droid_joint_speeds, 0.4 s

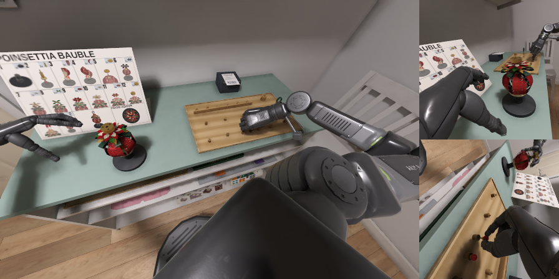R joints 108 128 -110 123 111 -52 -91, 274 -471 849, 43 -20 -88, 42 91 0, 2, tips 15 35 125, 16 59 126, 7 44 70, -10 41 62, -21 40 56. L joints 68 21 -36 52 113 -89 -45, 561 81 931, -39 -54 -74, -32 84 -44, 96, tips 15 12 123, 21 -106 124, 4 -106 125, -13 -107 122, -28 -104 102. Torso joints 226. Base. Head -43 49. Camera 100 -54 1304, 40 -44 -80, -67 -74 7

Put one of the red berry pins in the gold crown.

[-0.02, 0.00, 0.11, 0.02, 0.03, -0.06, 0.05, 1.00, 0.000, 0.000, 0.000, 0.000, 0.000, 0.000, 0.000, 0.000, 0.000, 0.000, 0.000, 0.000, 0.000, 0.000, 0.000, 0.00, 0.00, 0.00, 0.00, 0.00, 0.00, 0.00, 0.00, 0.000, 0.000, 0.000, 0.000, 0.000, 0.000, 0.000, 0.000, 0.000, 0.000, 0.000, 0.000, 0.000, 0.000, 0.000, 0.000, 0.000, 0.000, 0.000, 0.00, 0.00]
